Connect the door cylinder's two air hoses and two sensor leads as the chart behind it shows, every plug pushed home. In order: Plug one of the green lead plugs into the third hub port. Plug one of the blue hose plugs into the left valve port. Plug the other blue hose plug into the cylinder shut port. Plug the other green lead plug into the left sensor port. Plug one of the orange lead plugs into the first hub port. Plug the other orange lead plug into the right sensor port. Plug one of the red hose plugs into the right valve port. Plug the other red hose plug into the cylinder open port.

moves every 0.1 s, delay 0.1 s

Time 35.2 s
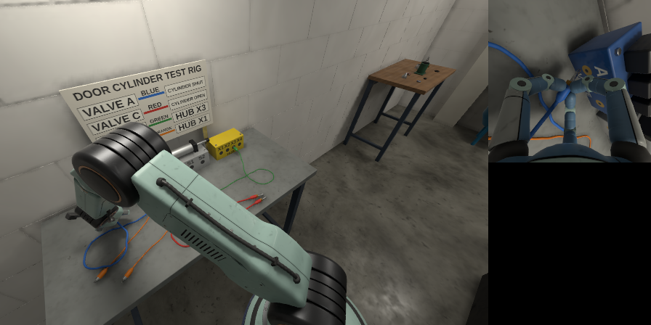C543 R373664356456578544534469589010t500485633i509504631m488508633e457552306

R499499500501506501500
R499499500502510501500
R499499500502513502500
R498499501502513502500i499500500m504494497
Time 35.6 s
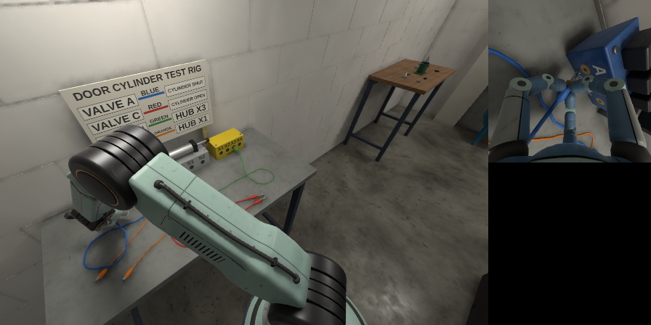C543 R373664356459577549542468585010t500485633i509504631m488508633e456553305

R497499503502510501500
R496500504502506500500
R495500505501503500500
R496500505
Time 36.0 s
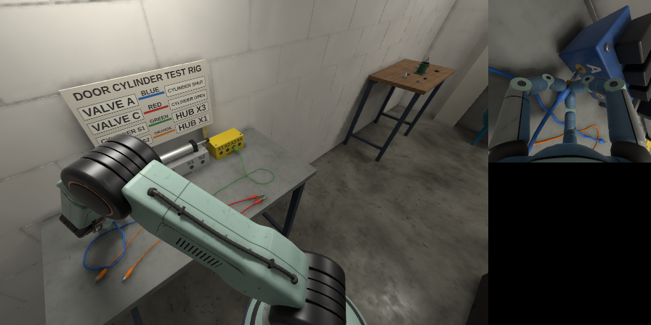C543 R372664357466575556555467577010t500486633i508504631m488508633e453556303

R498500504
R499500502
hold
hold
